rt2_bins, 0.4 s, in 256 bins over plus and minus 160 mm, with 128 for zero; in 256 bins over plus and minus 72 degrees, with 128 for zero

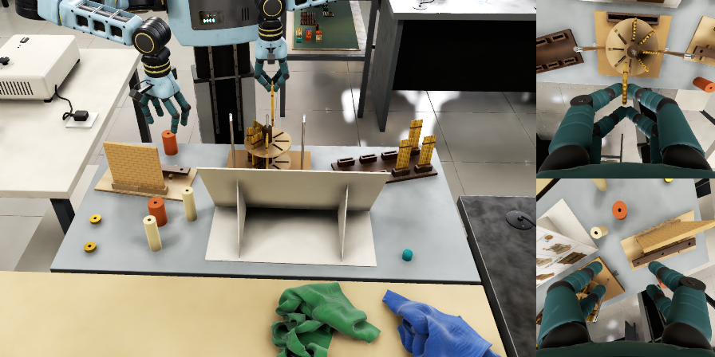R 404 -199 1061, 0 0 -100, -70 -72 0, 59, tips 19 -38 131, 19 38 131, -19 38 131, -19 -38 131. L 320 86 1080, 0 2 -100, -20 -98 -2, 0, tips 18 7 130, 19 -9 131, -19 -4 130, -19 5 130. Base. Camera 1461 -152 1754, -74 15 -65, 20 98 -1

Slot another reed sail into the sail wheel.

0 128 128 128 128 128 128 118 128 128 128 128 128 128 128 128 128 128 128 128 127 125 120 128 128 127 255 128 128 128 128 128 128 128 128 128 128 128 128 128 128 128
